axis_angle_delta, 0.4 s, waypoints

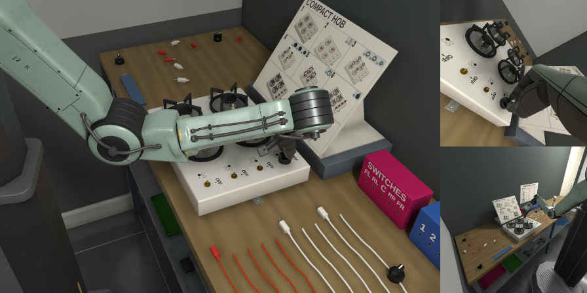R 119 -585 905, 15 -28 -95, 97 21 9, 1, tips 19 42 149, 21 70 151, 8 54 76, -13 51 68. Base. Camera -621 -313 1559, 76 -12 -64, -15 -99 1

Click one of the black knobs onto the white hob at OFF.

position: -0.1 0.1 0.0; rotation: 0.97 0.22 -0.11 0.2; gripper: 0.9; thumb: 0.1 -0.6 0.0; index: -0.1 0.8 -0.1; middle: 0.0 0.0 0.2; ring: 0.0 -0.1 0.3
base: 0.0 0.0 0.0
